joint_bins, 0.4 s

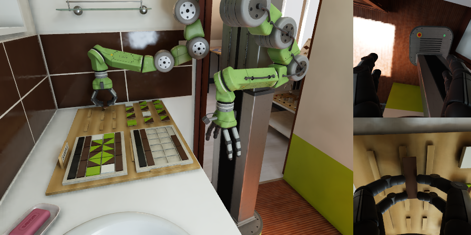R joints 19 -19 77 45 134 129 -55, 475 -330 47, 1 0 -100, -98 17 -1, 17, tips 18 -18 129, 18 15 130, -18 16 131, -18 -16 131. L joints 2 -62 8 148 142 115 -131, 126 199 6, 0 0 -100, 0 -100 0, 126, tips 18 74 147, 18 -74 147, -18 -74 147, -18 74 147. Torso joints 730. Base. Camera 582 801 456, -37 -83 -41, -91 41 -2

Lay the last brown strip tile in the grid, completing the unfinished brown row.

88 59 146 189 123 137 162 4 128 128 128 128 128 128 128 128 128 128 128 128 126 128 128 128 128 129 130 255 128 128 128 128 128 128 128 128 128 128 128 128 128 128 128 128
